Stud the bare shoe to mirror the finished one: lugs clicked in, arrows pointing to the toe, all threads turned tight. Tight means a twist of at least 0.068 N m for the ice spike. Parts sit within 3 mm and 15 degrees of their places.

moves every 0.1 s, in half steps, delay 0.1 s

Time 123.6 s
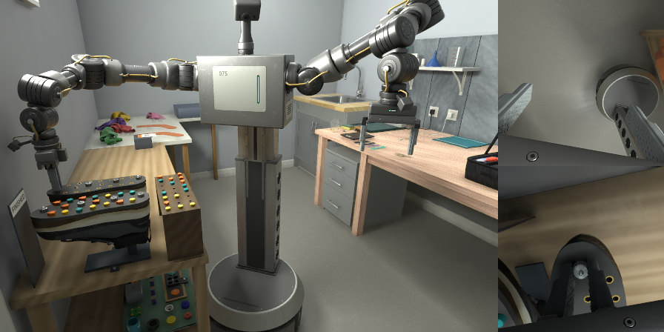C520 R349596465500600500462500593016e360512522 L592564449500600500406500533110e625473496

R500500500500486500510
R500500500500468500509
R500500500500432500500e502484501
R500500500500402500500
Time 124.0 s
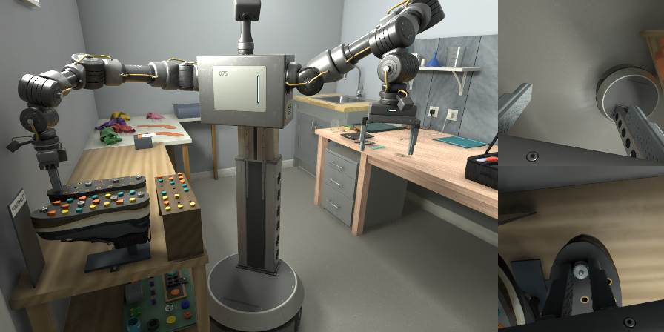C520 R349596465500600500449500586025e360512522 L592564449500600500406500533110e625473496

R500500500500386500500
R500500500500382500500
R500500500500382500500e508474497
R500498500500382500500e505482498
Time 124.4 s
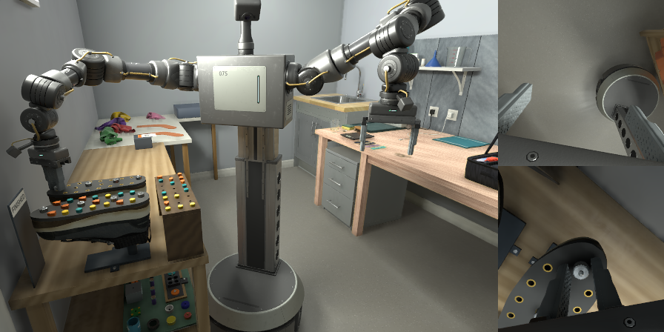C520 R349596465500600500403500523025e361508522 L592564449500600500406500533110e625473496

R499498502500382500500
R499500502500382500500e499498502
R500500500500380500500e500502500
R500502500500382500500e497508503
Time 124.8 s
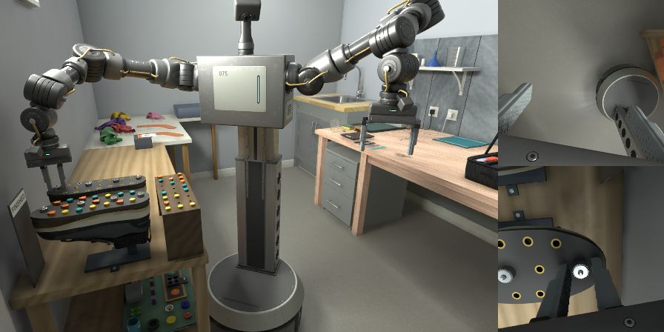C520 R349596465500600500417500444025e362505522 L592564449500600500406500533110e625473496

R500500500500382500500
R499500502499386502500e500498500
R500498500499408502500
R500500500500440500482
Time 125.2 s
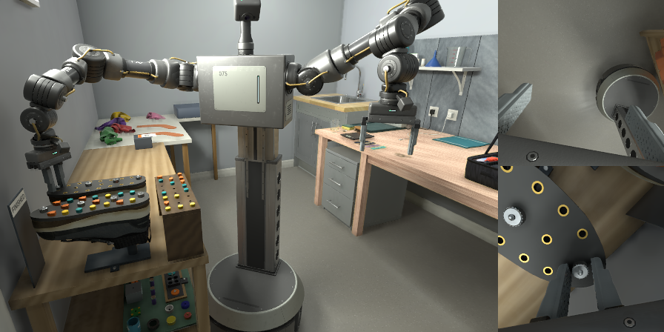C520 R349596465500600500483500401025e362505522 L592564449500600500406500533110e625473496

R500498500500480500500
R500500500500516500500
R500500500500562500500
R500500500500596500500
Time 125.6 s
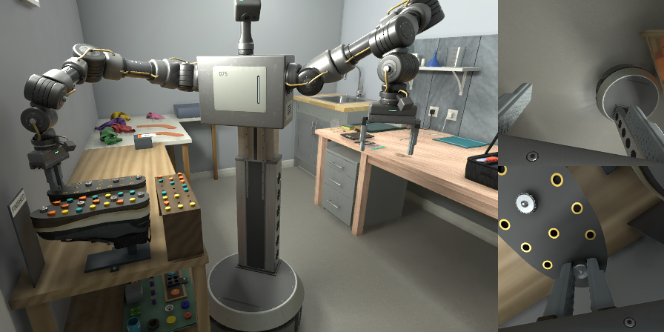C520 R349596465500600500490500400016e362505522 L592564449500600500406500533110e625473497

R500500500500614500500
R500500500500618500500
R500500500500620500500e497510501
R500500500498620499500e501498498
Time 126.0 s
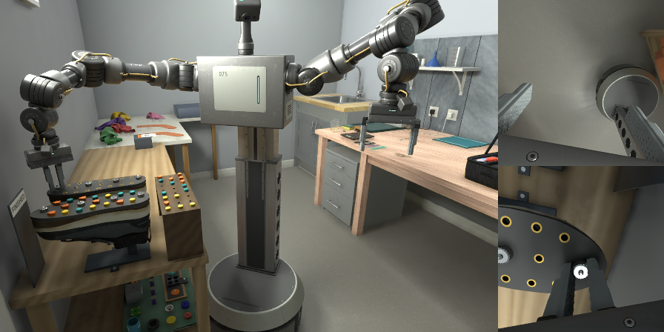C520 R349596465500600500422500437016e361509522 L592564449500600500406500533110e625473497

R500500500500620500500
R500500500500618500500e500500500
R500500500500618500500e499498502
R500500500500618500500e500500500
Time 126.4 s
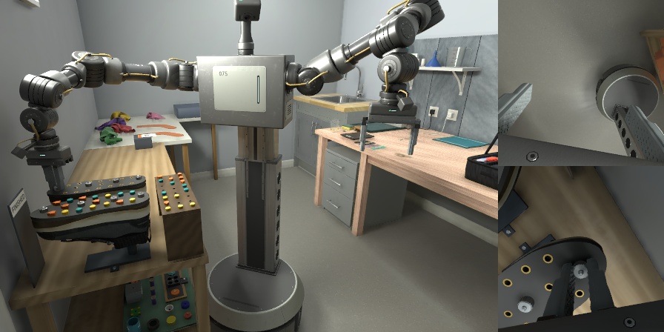C520 R349596465500600500401500515016e361510522 L592564449500600500406500533110e625473496

R500500500500620500500
R500500500500616500500e497512501
R500500500498596499500
R500500500500568500510
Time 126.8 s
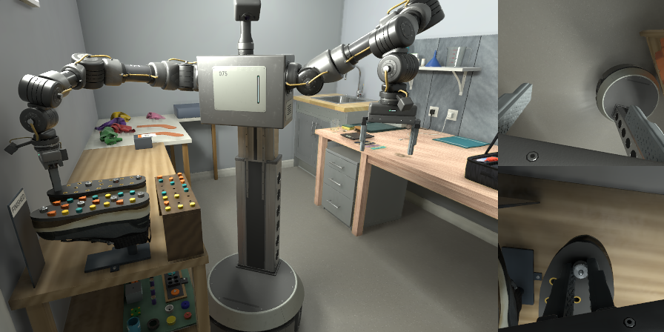C520 R349596465500600500443500582016e361511522 L592564449500600500406500533110e625473496

R500500500500526500509
R500500500500484500500
R500500500500442500500
R500500500500414500500
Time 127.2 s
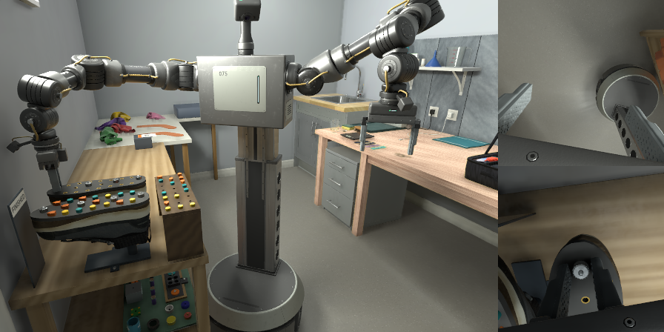C520 R349596465500600500451500587025e360512522 L592564449500600500406500533110e625473496

R500500500500400500500e502482501
R500500500500398500500
R500500500500396500500
R500500500500396500500e504480500
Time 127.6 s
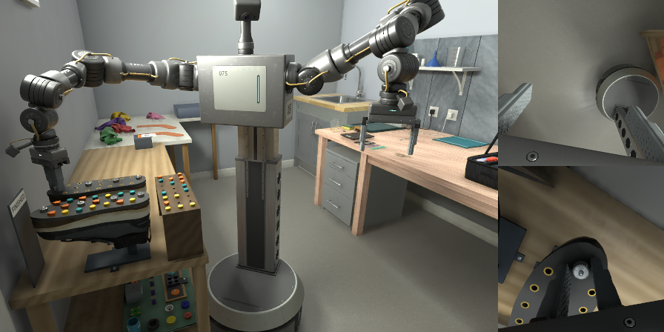C520 R349596465500600500407500536025e361509522 L592564449500600500406500533110e625473496

R500500500500396500500
R500498500500398500500
R500500500500398500500e502492501
R500498500500396500500e499500502
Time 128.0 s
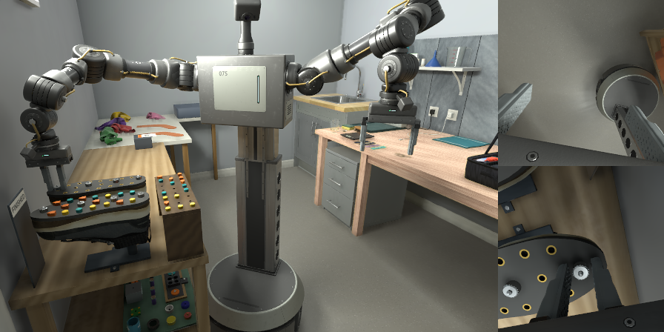C520 R349596465500600500406500465025e362506522 L592564449500600500406500533110e625473496

R500500500500396500500
R499500502500398500500e499498502
R499500502500398500500e497504503
R500500500500400500500
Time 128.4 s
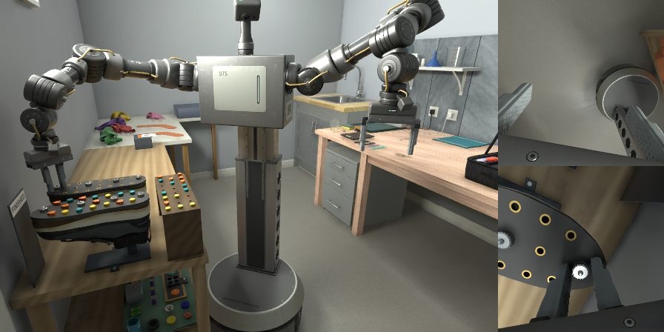C520 R349596465500600500454500411025e362505522 L592564449500600500406500533110e625473496

R500500500499420502500
R500500500499448502482e497506503
R500500500500484500500
R499500502501518498500
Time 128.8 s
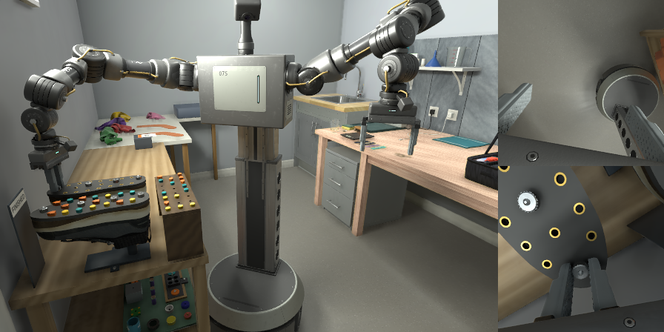C520 R349596465500600500501500400017e362505522 L592564449500600500406500533110e625473496

R500500500500562500500
R500500500500598500500
R500500500500616500500
R500500500500618500500e497508503
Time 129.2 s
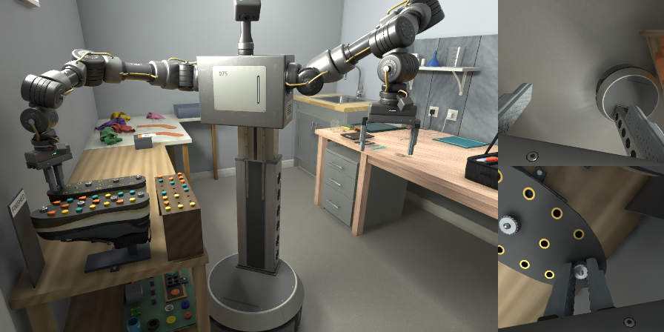C520 R349596465500600500454500411015e361509522 L592564449500600500406500533110e625473497

R500500500500618500500e500500500
R500500500500620500500e500500500
R500500500500618500500e499498502
R500500500500620500500e499498502
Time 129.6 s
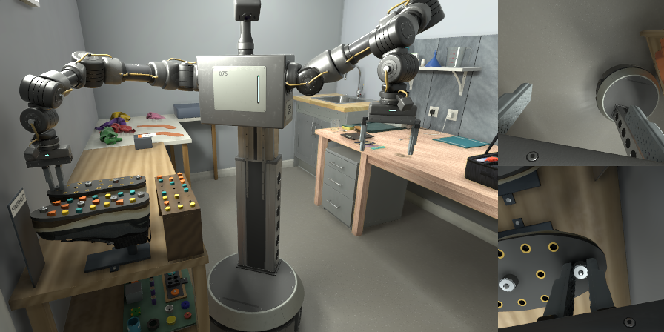C520 R349596465500600500403500474016e361510522 L592564449500600500406500533110e625473496

R500500500500618500500e499498502
R500500500500618500500e499498502
R500500500500618500500
R500500500500614500500e497512501
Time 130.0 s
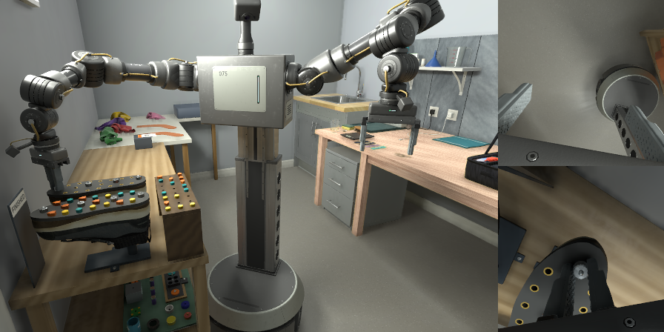C520 R349596465500600500416500554016e361510522 L592564449500600500406500533110e625473496

R500500500498594499500
R500500500498570499500
R500500500500540500500
hold
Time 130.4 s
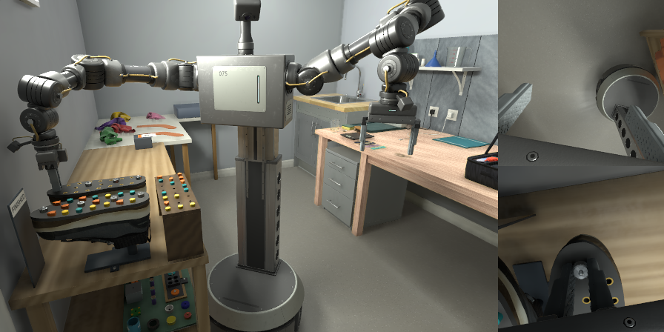C520 R349596465500600500462500592016e360512522 L592564449500600500406500533110e625473496

hold
hold
R500500500500486500510
R500500500500468500509
R500500500500438500500e502484501
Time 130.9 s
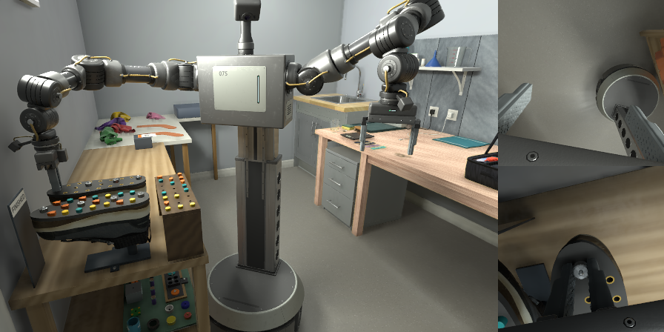C520 R349596465500600500462500592020e360512522 L592564449500600500406500533110e625473496

R500500500500414500500
R500500500500400500500
R500500500500398500500
R500500500500396500500
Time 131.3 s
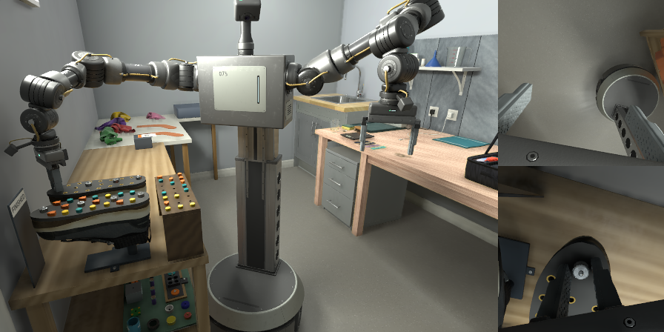C520 R349596465500600500420500560025e361510522 L592564449500600500406500533110e625473496

R500500500500396500500e504478500
R500498500500396500500
R500498500500396500500e502490501
R501500503500398500500
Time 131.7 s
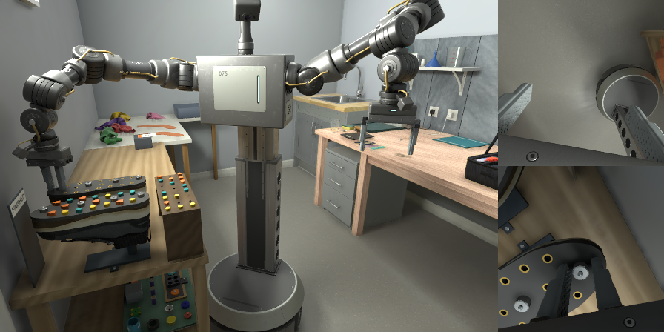C520 R349596464500600500400500491025e362506522 L592564449500600500406500533110e625473496

R499500502500398500500e500500500
R500500500500396500500e500502500
R500500500500396500500e497508501
R500500500499396502500
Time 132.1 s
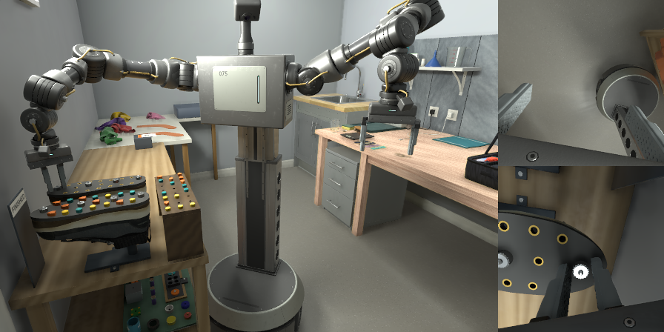C520 R349596465501600500432500427025e362506522 L592564449500600500406500533110e625473496

R499500502499400502500e501498498
R500500500500422500500
R500500500500450500483
R500498500500484500500
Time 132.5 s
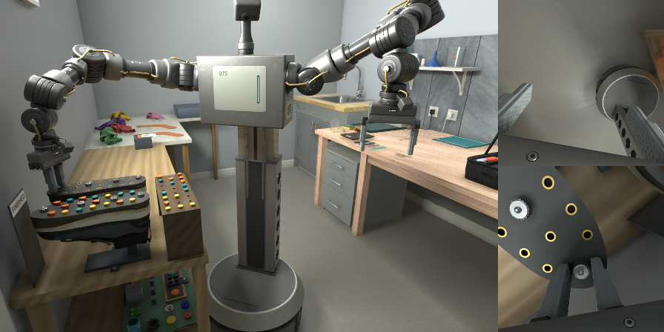C520 R349596465500600500491500400025e362506522 L592564449500600500406500533110e625473496

R500500500500518500500
R500500500500562500500
R498500499500596500500
R500500500500614500500
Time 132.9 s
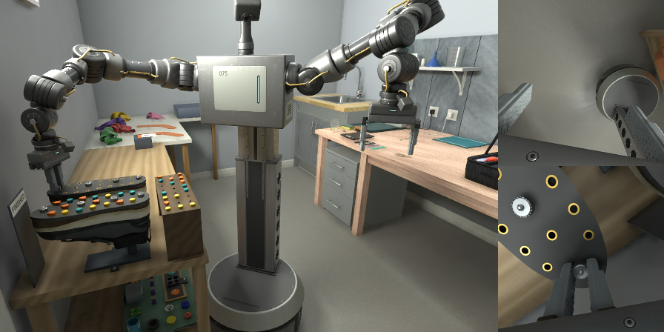C520 R349596465500600500482500402015e362506522 L592564449500600500406500533110e625473496

R500500500500620500500
R500500500500620500500e497510503
R500500500498618499500e500498500
R500500500500618500500e499496502
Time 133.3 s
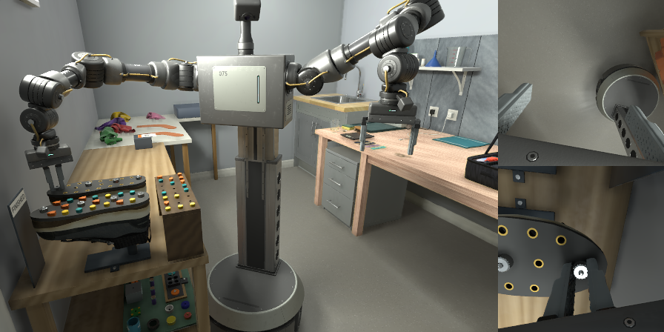C520 R349596465500600500416500446015e361510522 L592564449500600500406500533110e625473496

R500500500500618500500e500500500
R500500500500620500500e500500500
R500500500500620500500e500502500
R500500500500620500500e500500500
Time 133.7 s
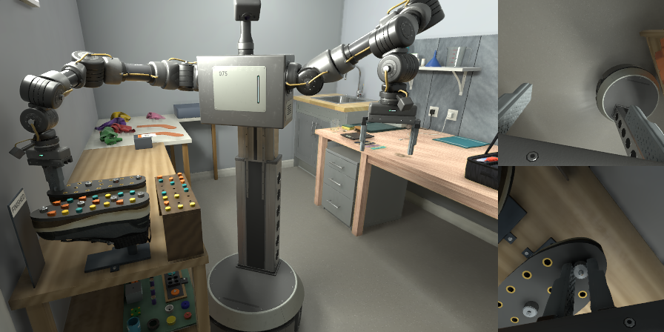C520 R349596465500600500403500525016e361510522 L592564449500600500406500533110e625473496

R500500500500614500500
R500500500500596500500
R500500500500568500510e497508503
R500500500500526500509
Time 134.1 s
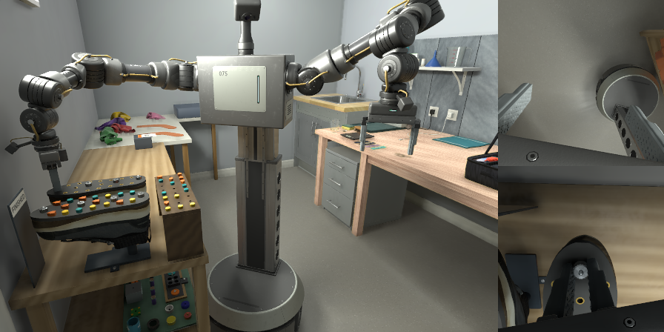C520 R349596465500600500449500586016e361511522 L592564449500600500406500533110e625473496

R500500500500484500500
R500502500500442500500
R500502500500414500500
R500500500500400500500e504478500
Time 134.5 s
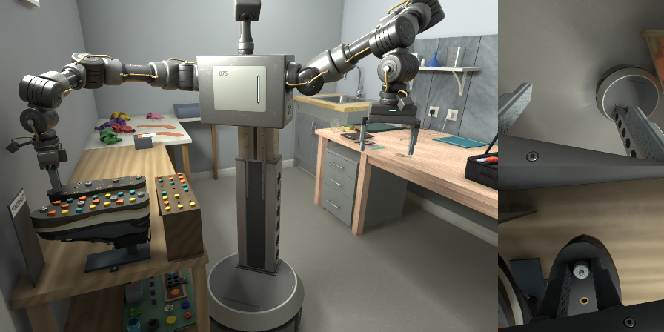C520 R349596465500600500445500584025e361511522 L592564449500600500406500533110e625473496

R500498500500396500500
R500498500500396500500
R500498500500396500500
R499500502500398500500
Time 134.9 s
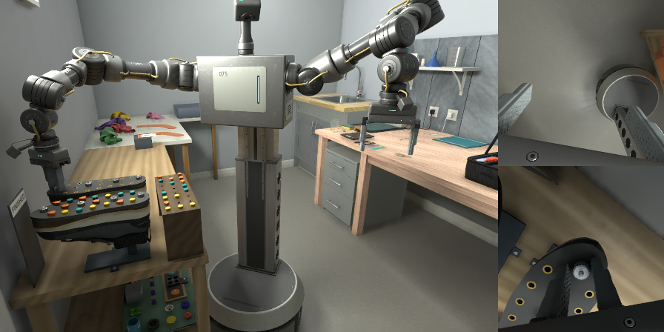C520 R349596464500600500404500527025e362507522 L592564449500600500406500533110e625473496

R500500500500396500500e499498502
R500500500500396500500
R499500502500398500500e497506501
R500500500500396500500
